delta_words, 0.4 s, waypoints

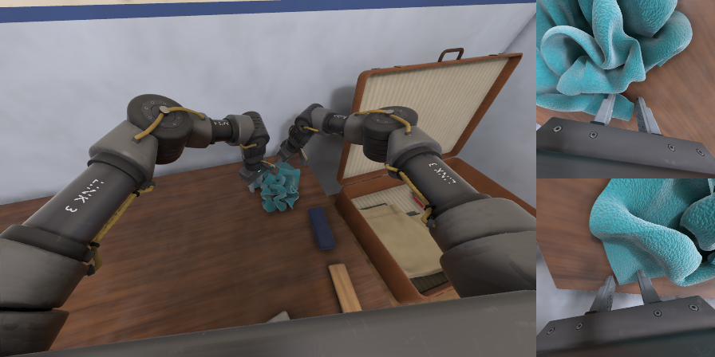R 69 572 611, -26 92 28, -73 0 -69, 39. L -50 570 460, 1 100 2, -65 2 -76, 35. Base. Head -6 49. Camera 710, 0 75 66, 100 0 0

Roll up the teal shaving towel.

R left 3 down 2 near 3 tipaway 0 close 16 L right 2 down 5 away 2 tipnear 1 close 12 B500500500
